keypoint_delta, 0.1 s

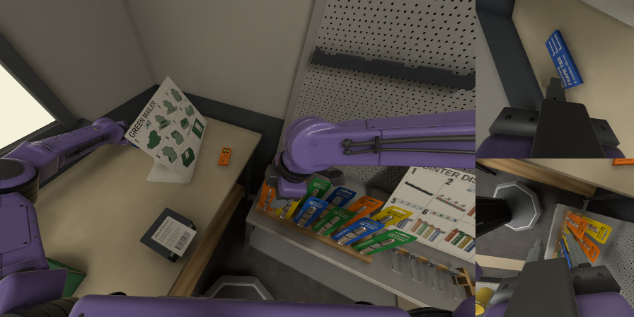R 99 400 217, -10 99 9, 3 -9 100, 47. L -507 551 615, -19 71 68, 19 71 -68, 0. Base. Head 2 50. Camera 1424, 0 76 65, 100 0 0

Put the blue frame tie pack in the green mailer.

R500500500 L503531505498500500498500500 B500500500 E500500
